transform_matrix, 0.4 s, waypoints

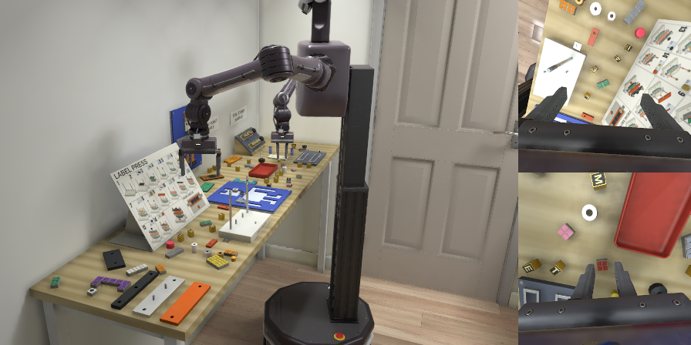R 182 -365 62, 0 0 -100, 100 -2 0, 28. L 473 373 232, 0 0 -100, 100 0 0, 110. Base. Camera 225 1854 766, 3 -94 -34, -100 -3 1
right matrix: 0.019 1.000 -0.003 0.182 1.000 -0.019 0.004 -0.365 0.004 -0.004 -1.000 0.062; gripper: 0.028
left matrix: 0.004 1.000 -0.002 0.473 1.000 -0.004 0.001 0.373 0.001 -0.002 -1.000 0.232; gripper: 0.110
base: 0.000 0.000 0.000

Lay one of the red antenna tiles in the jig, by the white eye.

right matrix: 0.003 1.000 0.002 0.176 1.000 -0.003 0.001 -0.381 0.001 0.002 -1.000 0.052
left matrix: 0.006 1.000 -0.002 0.474 1.000 -0.006 0.001 0.373 0.001 -0.002 -1.000 0.232
